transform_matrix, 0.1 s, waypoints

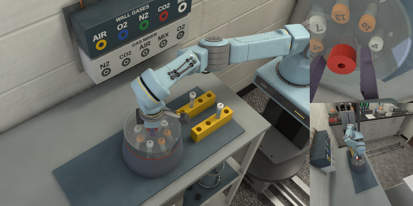R 744 -31 163, 0 1 -100, 55 84 1, 52. Base. Camera 1034 399 966, -35 -50 -79, -82 58 -1
matrix: -0.836 0.548 -0.005 0.744 0.548 0.836 0.013 -0.031 0.011 0.009 -1.000 0.163; gripper: 0.052
base: 0.000 0.000 0.000

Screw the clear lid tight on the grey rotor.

matrix: -0.992 -0.125 -0.005 0.727 -0.125 0.992 0.005 -0.027 0.005 0.006 -1.000 0.163
